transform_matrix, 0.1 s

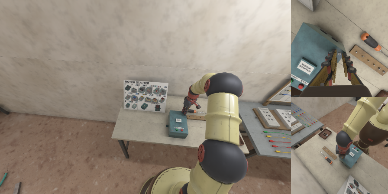R 611 -204 123, 0 0 -100, 47 -88 0, 15. Base. Camera 56 184 972, 66 -4 -75, -6 -100 0
matrix: 0.881 0.473 -0.004 0.611 0.473 -0.881 0.003 -0.204 -0.002 -0.004 -1.000 0.123; gripper: 0.015
base: 0.000 0.000 0.000

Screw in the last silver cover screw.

matrix: 0.505 0.863 -0.005 0.615 0.863 -0.505 0.001 -0.207 -0.002 -0.005 -1.000 0.122
